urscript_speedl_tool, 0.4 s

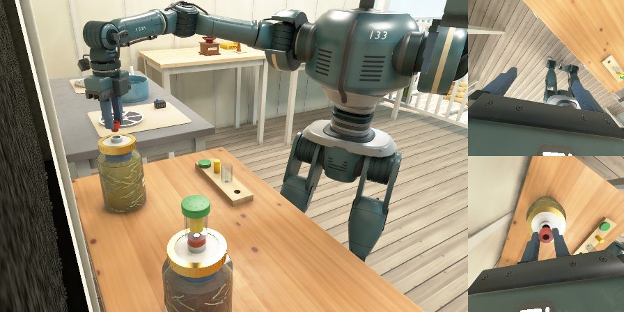R -298 321 812, 0 100 -1, 34 0 94, 27. L 415 131 615, 0 100 0, -85 0 53, 110. Base. Camera 568, 1 45 89, 100 -2 0

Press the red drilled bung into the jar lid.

speedl(in_tool([0.000, -0.002, 0.037, 0.00, 0.00, 0.00]), a=5) # right
rq_move(217) # right
speedl(in_tool([0.000, 0.000, 0.000, 0.00, 0.00, 0.00]), a=5) # left
rq_move(0) # left
set_base([0.000, 0.000, 0.000])
